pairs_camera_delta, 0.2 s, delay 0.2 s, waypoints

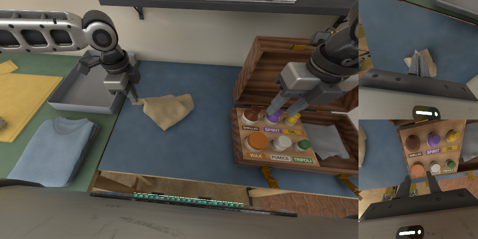R 258 -23 348, 0 53 85, 100 4 -2, 41. L -151 -73 466, 7 54 84, 9 -84 53, 2. Base. Head 5 58. Camera 486, 0 -53 -85

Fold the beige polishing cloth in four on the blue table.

R: position x=+0 y=+0 z=+0 rotation rx=+0.0 ry=-0.5 rz=-0.8 | L: position x=-22 y=+17 z=+17 rotation rx=+0.3 ry=+0.2 rz=+0.4 grip=+3 | base forward=+0 left=+0 turn_left=+0.0
